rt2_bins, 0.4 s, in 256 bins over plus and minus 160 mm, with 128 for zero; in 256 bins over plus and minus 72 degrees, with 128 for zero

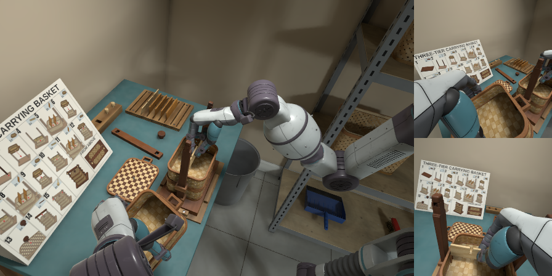R 598 -130 163, 11 34 -93, 97 -23 4, 0, tips 21 49 153, 24 69 155, 9 56 78. L 631 184 214, -21 -42 -88, -90 44 0, 119, tips 23 25 147, 30 -116 154, 5 -115 154. Base. Camera 487 456 795, 10 -71 -69, -95 -28 15

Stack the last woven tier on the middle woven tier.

0 128 128 118 128 128 128 254 128 128 128 128 128 128 128 128 128 128 128 128 128 128 128 31 128 128 128 128 128 128 128 128 128 128 128 128
